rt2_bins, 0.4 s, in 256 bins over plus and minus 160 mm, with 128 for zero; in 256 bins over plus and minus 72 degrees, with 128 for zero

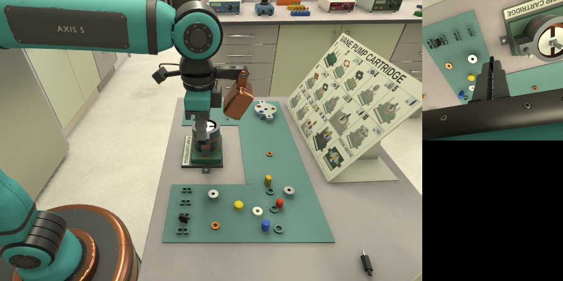R 580 51 148, 0 -1 -100, 6 100 -1, 4. Camera 609 -406 496, -1 78 -63, 100 0 -1

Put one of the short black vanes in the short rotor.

0 143 188 141 128 128 133 254
